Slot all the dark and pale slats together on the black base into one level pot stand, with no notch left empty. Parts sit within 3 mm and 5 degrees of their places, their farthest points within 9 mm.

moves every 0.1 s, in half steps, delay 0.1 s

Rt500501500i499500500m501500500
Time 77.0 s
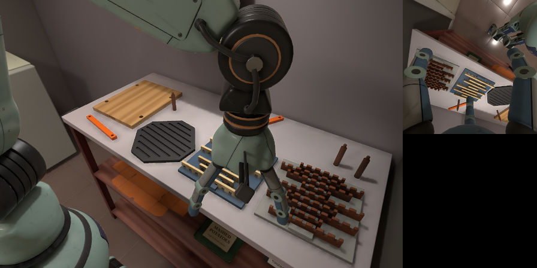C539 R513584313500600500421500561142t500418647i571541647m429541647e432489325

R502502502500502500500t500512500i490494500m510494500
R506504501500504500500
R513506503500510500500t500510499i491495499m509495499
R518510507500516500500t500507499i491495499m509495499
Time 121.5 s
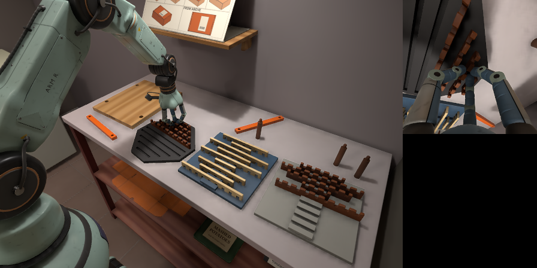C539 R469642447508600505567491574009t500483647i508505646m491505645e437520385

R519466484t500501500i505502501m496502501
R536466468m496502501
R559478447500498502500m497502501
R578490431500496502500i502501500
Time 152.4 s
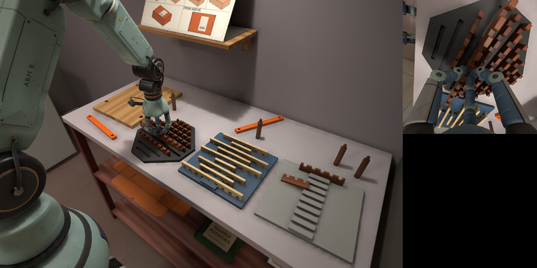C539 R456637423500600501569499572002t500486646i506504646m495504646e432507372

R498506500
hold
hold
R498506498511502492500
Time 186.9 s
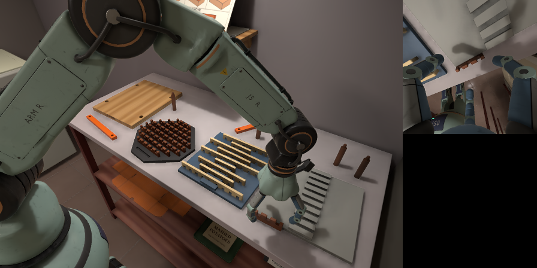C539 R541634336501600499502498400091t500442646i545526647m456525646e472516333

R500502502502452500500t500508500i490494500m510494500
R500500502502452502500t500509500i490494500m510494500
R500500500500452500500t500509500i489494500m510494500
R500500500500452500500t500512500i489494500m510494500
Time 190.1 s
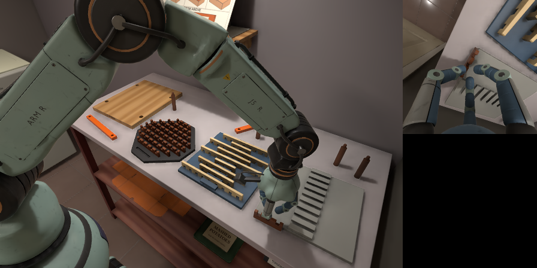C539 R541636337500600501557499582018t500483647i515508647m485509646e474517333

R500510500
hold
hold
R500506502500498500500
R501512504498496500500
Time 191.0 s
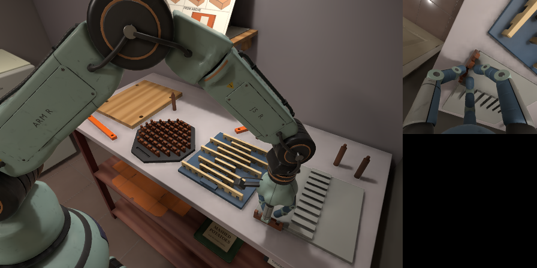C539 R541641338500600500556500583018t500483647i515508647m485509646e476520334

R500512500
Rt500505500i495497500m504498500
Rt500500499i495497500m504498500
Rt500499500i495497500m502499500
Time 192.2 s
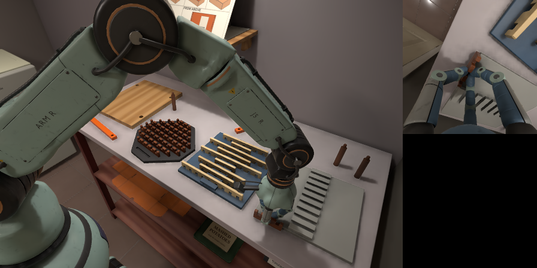C539 R541643338500600500556500583003t500488646i506505645m493505645e477522334

R498474502
R486456511
R468448523500502500500
R443462540t500509496i495492496m505494496
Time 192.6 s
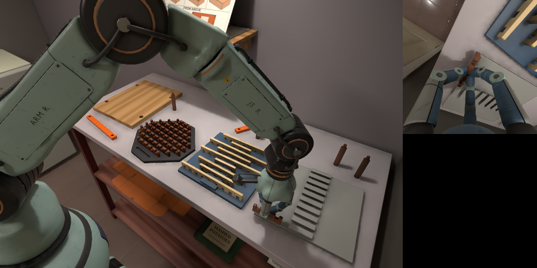C539 R538635340500600500556500583003t500487646i506505645m493505645e472516335

R423482555500504502500
R407494566500506502500
R402498571
R399498574500504500500i495492496m504494496
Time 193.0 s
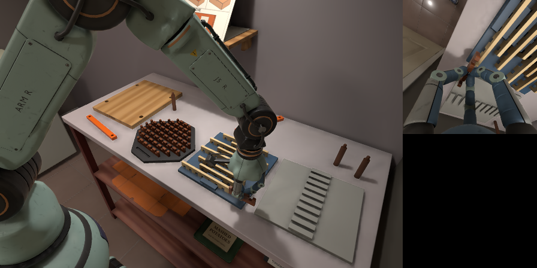C539 R519633354500600500559500581003t500487647i506504645m493505645e460507341

R397498574500506502500
R399498574502506502500
R401498573502506502500t500510495i496492497m504494497
R401498573
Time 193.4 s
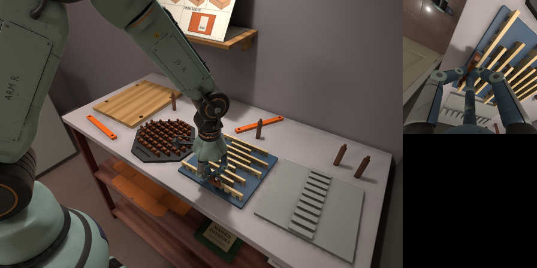C539 R497632370500600501562500578003t500487647i506504646m493504644e448501347

R397498574500504502500
R397498574500506502500
R401498573500506502500
R401498575502506502500i497492496m503493497
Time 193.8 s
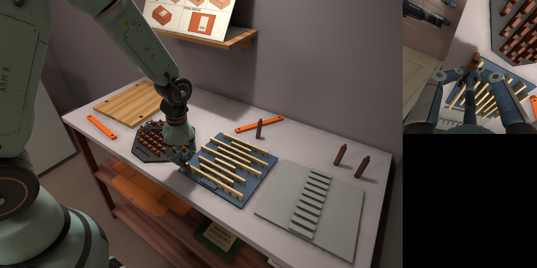C539 R474632386500600500565500576003t500487647i506504646m493504645e437497353

R401498575502504502500
R401498573500504502500
R404500571500504502500
R417512562502504502500
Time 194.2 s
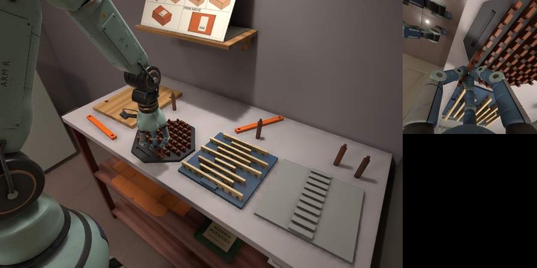C539 R455631400500600500568500574003t500487647i506504646m493504645e430497357

R435524550502504502500
R460528533
R479528517
R493518507t500511494i497493497m502493497
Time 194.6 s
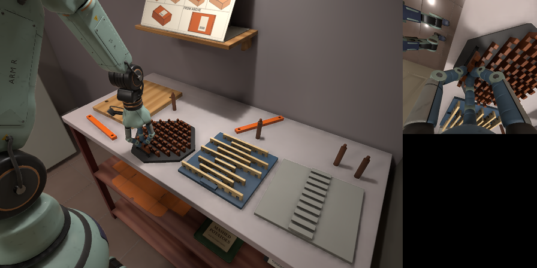C539 R443636409500600501569500572003t500487647i507504646m493504645e426499364

hold
Rt500509496i491495495m508496496
hold
hold
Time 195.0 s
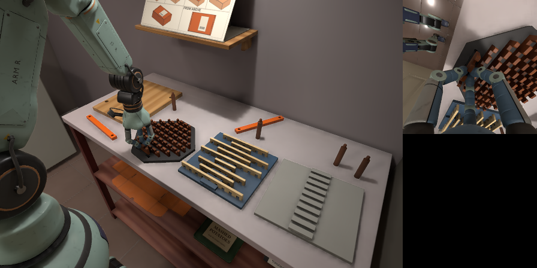C539 R442638410499600501569500572003t500487646i506505646m493505645e426501366

R497506496507500496500
R497512495515500495500i492493494m507494495
R497512495
R500508498504500499500
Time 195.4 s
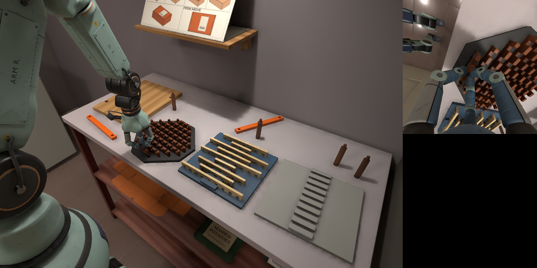C539 R442640409502600508569493572003t500487647i506505645m493505645e426500365

R498506498
R497504496
R499504496498500500500
R504504499496500503500
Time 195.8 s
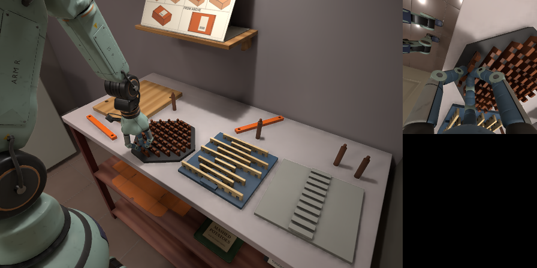C539 R441641408502600508569493572003t500487647i506505645m493505645e427501366

R505506503493500506500
R503506505489500506500
R503506505487500505500
R504504507487500505500
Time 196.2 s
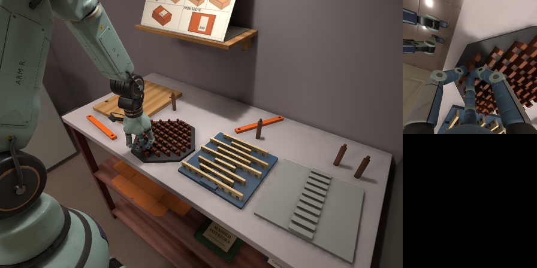C539 R442642409498600501569501572003t500487647i506505645m493505645e428503369

hold
R500502502496500501500
hold
hold
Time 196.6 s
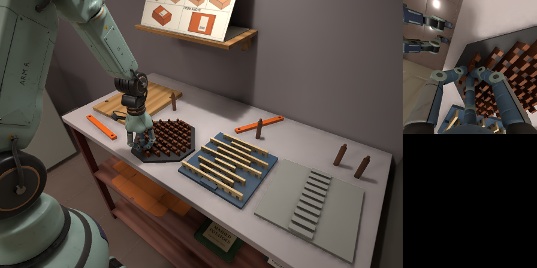C539 R442642410496600496569505572003t500487647i506505645m493505645e429504371

Rt500507497i494496496m505496497
R500498500t500502499i498498499m502499499
Rt500499500i501500500m499501500
R500498500t500497500i503501500m497501500
R502488500t500496500i504502500m496502500
R504476497
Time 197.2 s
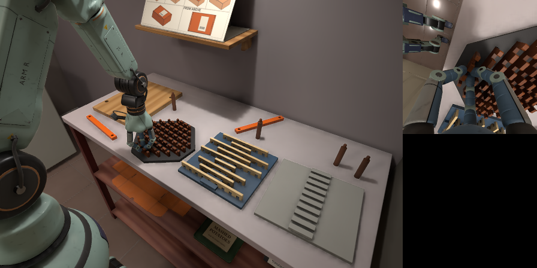C539 R442642410496600496569505572008t500484647i508506646m491506645e428503370

R518466488i504502500
R536464476502498500500t500500499i504502501m497501501
R561478461502496500500i504501501m497501501
R584490450502496500500t500501500m497501501
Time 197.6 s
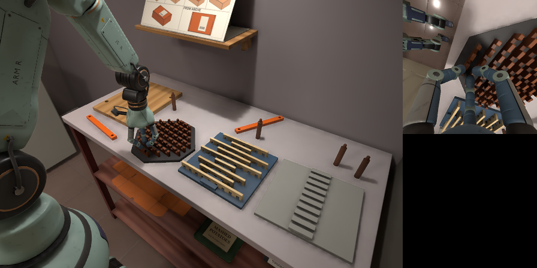C539 R446636407496600497569505573014t500482647i512508646m489507645e428500364

R598496441502496500500
R604496438502496498500
R607496435501496496500i501501500
R607498435501494496500
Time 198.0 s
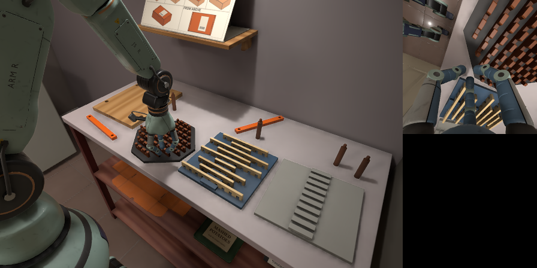C539 R469634393497600499566503575017t500483647i514508647m486508646e438500356

R603498436500494498500
R605498435500496498500
R595506444502496498500
R576512454502496498500
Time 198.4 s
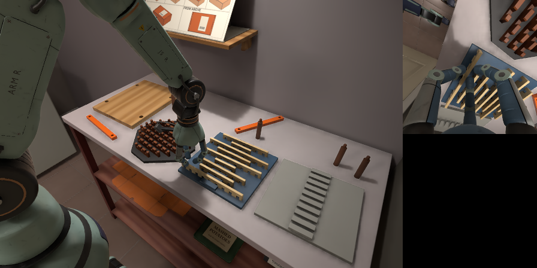C539 R492633379498600501563501577017t500483647i515509647m486508646e449502351

R554512466
R533510481
R515506493
R505502497500500498500
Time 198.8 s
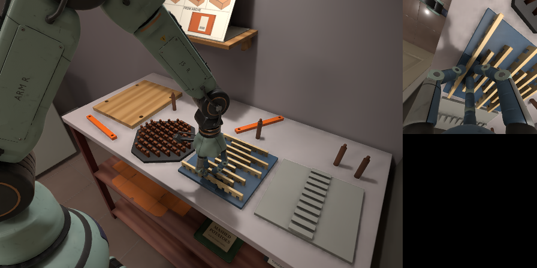C539 R503636373498600501562500578017t500483647i515509647m486508646e454505350

hold
hold
R500512500
R500522498500498498500
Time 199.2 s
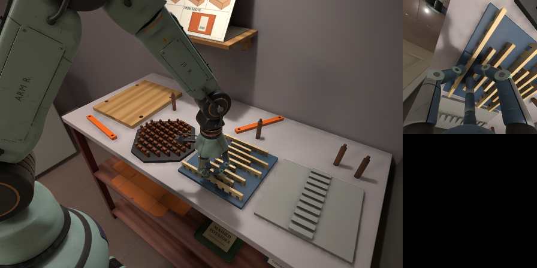C539 R503636373499600501562500578017t500483647i515509647m486508646e454505350

R500526498
R500524500t500505500i496497500m503498500
R500516500
R500506500t500506500i496497500m504498500
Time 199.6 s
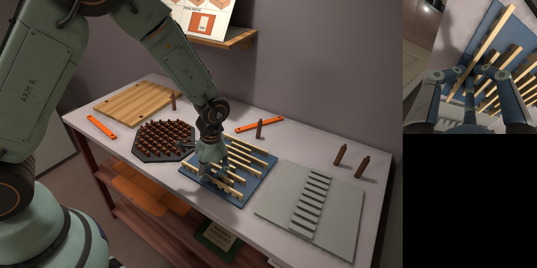C539 R503641373500600501561499579014t500485647i513508647m487508646e457508351

R500502500t500500499i495497499m499500500
Ri495497499
Ri495496499
Ri495496499
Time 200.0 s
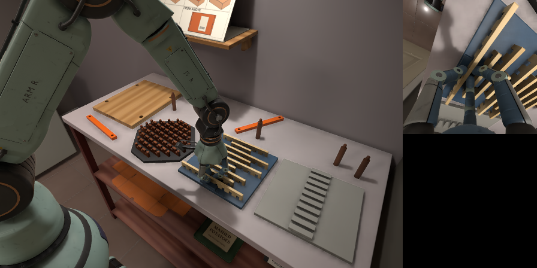C539 R503642373500600501561499579011t500485647i509506647m487507646e457508351

Ri499498500
Rt500505498i496496497m505497498
R500498500t500509496i492494494m510495495
R500488502t500511495i489492492m512493494
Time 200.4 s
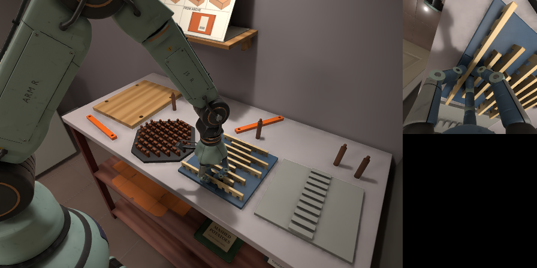C539 R503642373500600501561499579010t500485647i508506647m487507646e457508351

R497474505500498500500m508494495
R485462517500488500500i490492494m507495496
R470460533498476500500
R456470554500462500500i491492494
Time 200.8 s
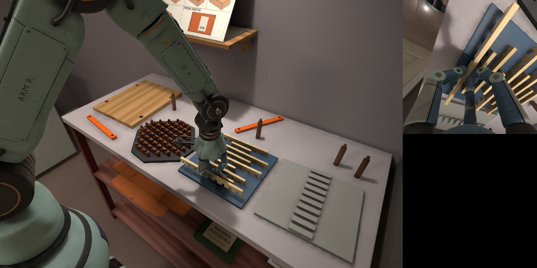C539 R502637374500600501559499581004t500486646i505505645m492505644e453505350

R443488571500450500500
R435498583500442500500
R430500586500440502500
R428500586500438502500
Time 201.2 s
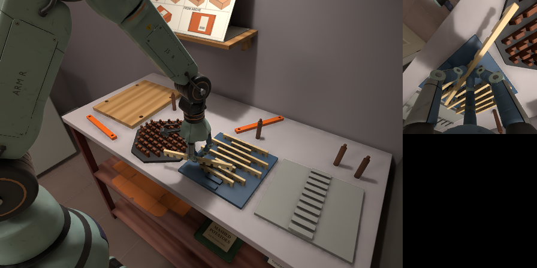C539 R490633389500600500527500596004t500486646i505505646m492506644e446503355

R430500586502440500500
R430500588502440500500
R428500588500438502500
R430500586500440502500
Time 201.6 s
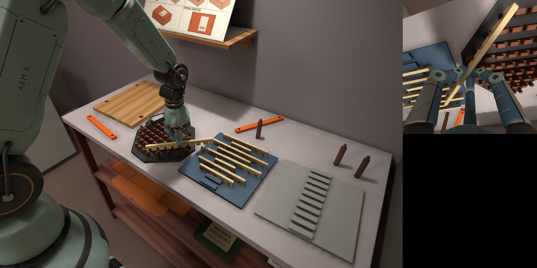C539 R472633410500600500476500597004t500486646i505505646m492506644e437504365

R432500585502440502500
R438504576502446500500
R448508564500454500500
R464504544500468502500
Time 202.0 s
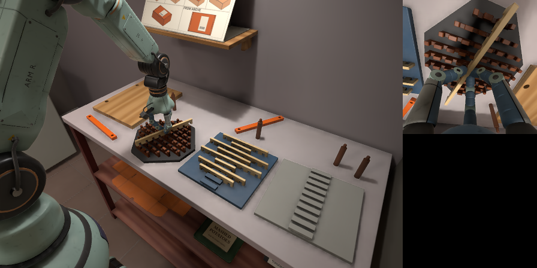C539 R458634427500600500437500578004t500486646i505505646m492506644e432508374

R479502527500482502500
R490500512502492500500
hold
hold
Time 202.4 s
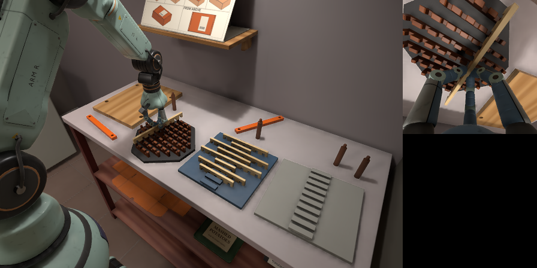C539 R454634433500600500428500569004t500486646i505505646m492506644e431509376

hold
R498506498495498497500
R498512498491498494500
R498516500493498495500
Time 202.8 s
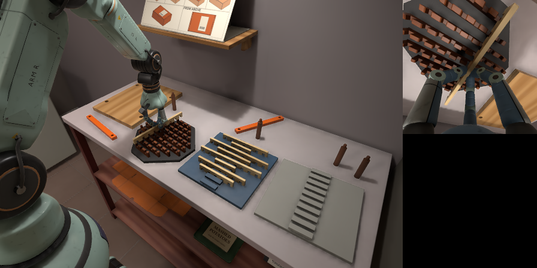C539 R453635432501600498427502569004t500486646i505505646m492506644e430510377

R500516500i492491493
R500514498
R500512498
R500510500
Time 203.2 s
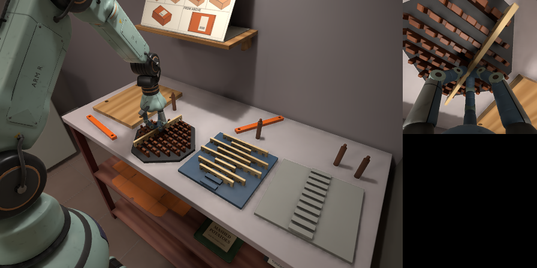C539 R453638432503600496427505568004t500486646i505505645m492505644e431512379

hold
hold
hold
Rt500505498i496496497m504497498
R500500500t500499500i499500500m500499500
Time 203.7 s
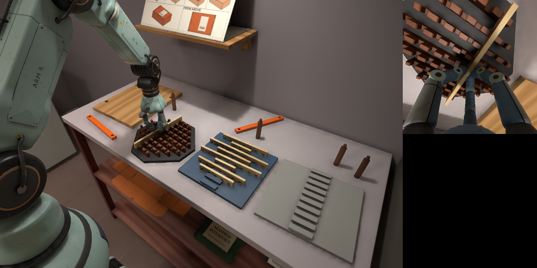C539 R453639432503600496427505568004t500486646i505505645m493505644e431512379

Rt500498500i502501500m498501500
R500498500t500497500i503501500m497501500
R500492500
R500486500
R500484500t500501500
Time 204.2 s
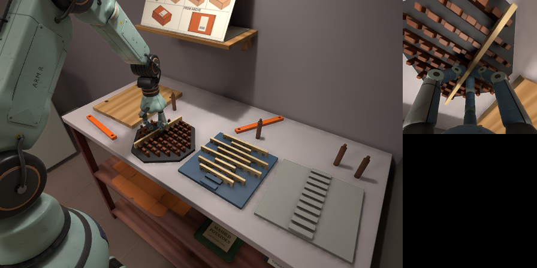C539 R453638432503600496427505568010t500483647i508507646m490507644e431511379

R502486500t500501500i505502500m498501501
R511492492498502498500i506502501m497501502
R518496486497504496500m497501502
R512502489m497501501
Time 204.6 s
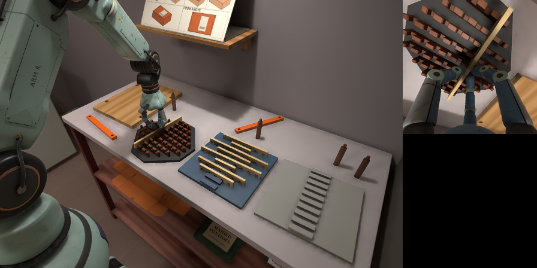C539 R455635431504600495428506569015t500483647i512508646m488507646e431510377

R504508497i502500500
R500514500
R500516500i501500500
R500518500
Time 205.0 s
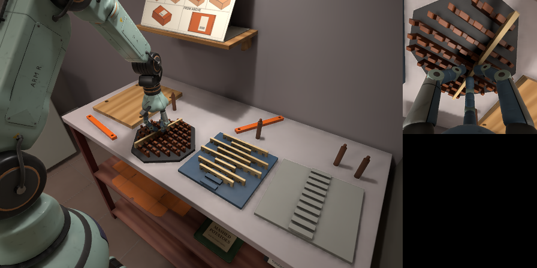C539 R456637430504600495428507569017t500483647i514508646m486508646e431511378

R500520500
hold
hold
Rm498502502
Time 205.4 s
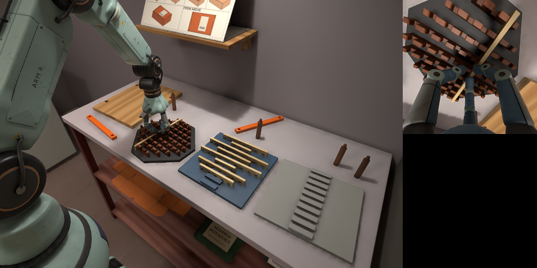C539 R456639430504600495428506569016t500483647i515507646m486507645e432512379

Ri501502502
hold
R500504500i501503502
R502496500m497503502
R505486495500504500500
R510478490500508500500
R523478475500518500500i500499500m501499500
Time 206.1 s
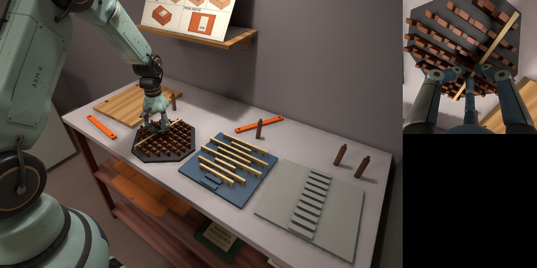C539 R457637429504600495430506571020t500483647i515510647m484510647e432510377

R539484461502532500500i500499499m501499499
R554492444502544500500
R566496433502552500500
R569500429502556502500
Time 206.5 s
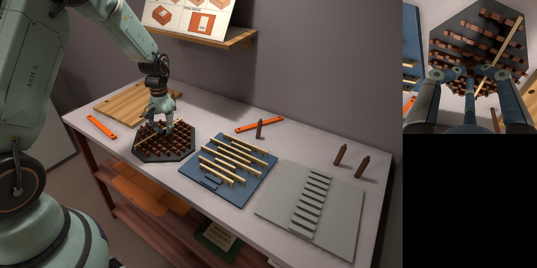C539 R464634422503600495446505584019t500483647i515509647m485509647e434507372

R569500429502558502500
R573500426502560500500
R573500426502558498500
R571500426502558500500
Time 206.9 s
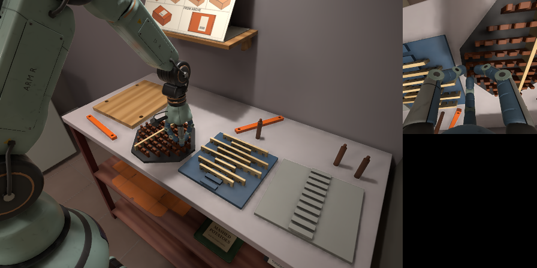C539 R482634404500600497492503600019t500483647i515509646m485509647e443505362

R573500426502560500500
R573500426502558500500
R569502429502556500500
R560508437502550500500
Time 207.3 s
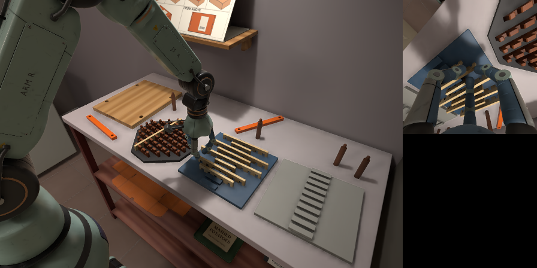C539 R498634388499600500536501593019t500483647i515509646m485509647e451506355

R550516447502542500500
R535514464500530498500
R522510477500518498500
R510504490500508498500
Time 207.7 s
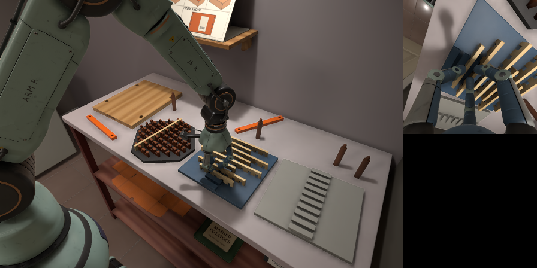C539 R507636378499600501559500581019t500483647i515509646m485509647e456508352

hold
hold
R498510500
R498518500
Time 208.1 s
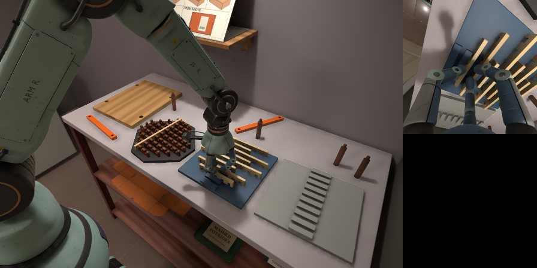C539 R508637377500600501562499578019t500483647i515509646m485509647e457508352

R500522500
R500522500t500505500i496497500m504497500
R500516500
Rt500505500i496497500m504497500
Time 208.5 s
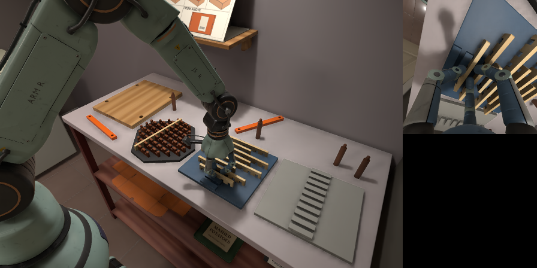C539 R508642377500600501562500578015t500485647i514508647m486508647e459511353

R500502500t500500499i495497500m500500499
hold
Rt500500499i495496499
Rt500503499i497498498m502498499
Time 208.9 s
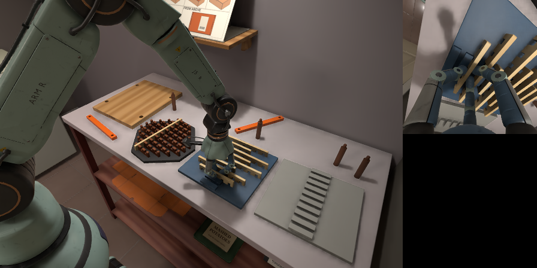C539 R508642377500600501562500578012t500485647i510506647m487508646e459511353

Rt500507497i494496496m507496497
Rt500511495i490493493m511493494
R500498500t500511495i490492493m510493494
R498486502t500511495i492492494m506494496
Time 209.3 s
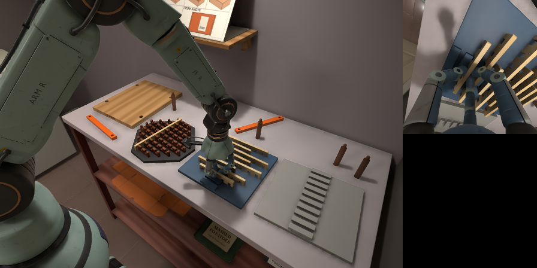C539 R508642377500600501562500578006t500486646i506506646m492506644e459511353

R493472507500496500500i494492495m505494497
R480462521500486500500t500510495i494491495
R463460538500476500500
R443474559500462502500
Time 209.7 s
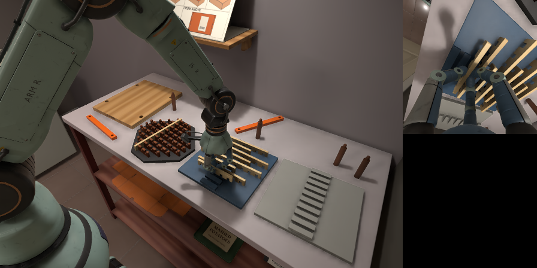C539 R505636380500600501556499583005t500487646i506506645m492506644e453506353

R424488577500448502500i491493494m507494495
R414498587500442500500
R411500592500440500500
R409500594500438502500
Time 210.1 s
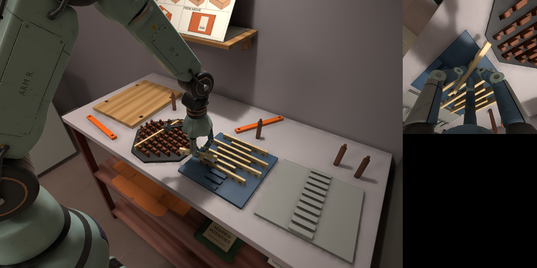C539 R488633397500600500522500598004t500487646i505506645m493506644e444505360

R409498594500438502500
R409500594500440502500
R409500592502440502500
R409500592502440502500
